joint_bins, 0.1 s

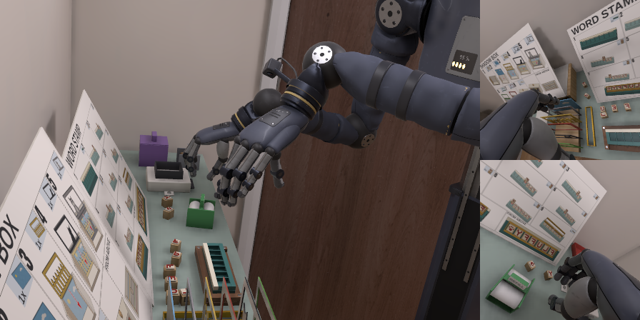R joints -11 14 14 117 -6 -69 31, 443 -415 97, 12 -9 -99, 80 -59 15, 25, tips 15 27 124, 22 66 125, 4 67 125, -13 68 122, -27 69 109. L joints 71 6 -77 80 34 -84 71, 608 -61 237, 0 0 -100, -100 0 0, 96, tips 15 12 123, 21 -106 124, 4 -106 125, -13 -107 122, -28 -104 102. Torso joints 811. Base. Camera 1130 504 564, -62 -71 -35, -78 62 12

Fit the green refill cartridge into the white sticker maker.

132 128 118 126 121 124 137 65 128 128 128 128 128 128 128 128 128 128 128 128 128 128 128 128 128 128 128 128 128 128 255 128 128 128 128 128 128 128 128 128 128 128 128 128 128 128 128 128 128 128
